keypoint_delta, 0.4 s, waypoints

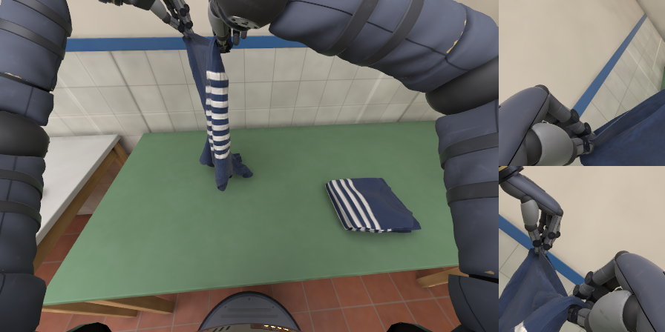R -54 65 413, -13 75 64, -15 -66 74, 0, tips 17 40 125, 23 56 127, 3 54 126, -12 47 122, -27 49 109. L -161 65 544, 45 83 33, -67 56 -49, 0, tips 15 -45 125, 22 -52 126, 4 -53 127, -12 -47 122, -27 -49 109. Head 0 46. Camera 521, 0 72 70, 100 0 0

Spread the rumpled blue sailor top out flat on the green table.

R514438492499481523500477520t502535482i496478491m501489494r500500500l500500500 L498439482514483526515472529t505467483i496519491m501512494r500500500l500500500
